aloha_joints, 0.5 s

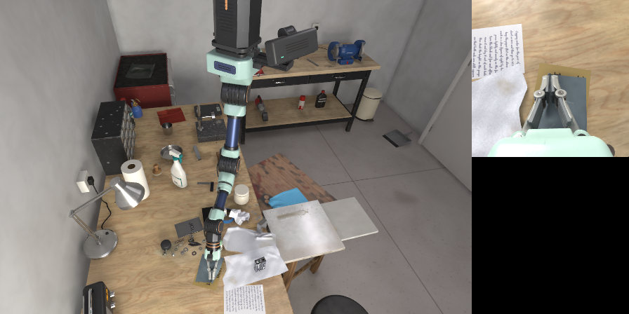R joints 74 13 56 16 -29 157, 180 -502 34, 31 -58 -76, -88 -48 1, 2. Torso joints 590. Base. Camera 567 -968 1334, -37 64 -68, 86 51 1
[1.284, 0.221, 0.978, 0.274, -0.511, 2.738, 0.02, 0.590, 0.000, 0.000, 0.000]

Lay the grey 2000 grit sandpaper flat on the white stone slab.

[1.299, 0.112, 1.517, 0.235, -0.949, 2.768, 0.02, 0.591, 0.000, 0.000, 0.000]
